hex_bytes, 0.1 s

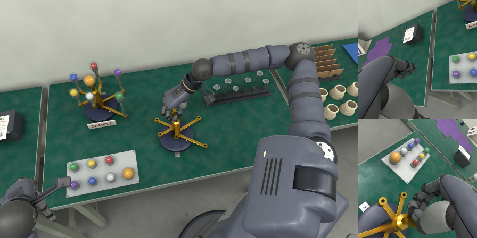R -10 825 533, 0 100 -1, -93 0 -37, 0, tips 29 53 114, 23 60 123, 6 62 124, -11 43 56, -22 42 51. L -357 698 182, 0 100 0, 67 0 -74, 96, tips 15 12 123, 21 -106 124, 4 -106 125, -13 -107 122, -28 -104 102. Base. Camera 1008, 1 85 53, 100 -1 0

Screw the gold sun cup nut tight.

800800800800800800FFF7FD7F980D800800800800800800800800800800800800800800800800800800000800800800800800800800800800800800800800800800800800800
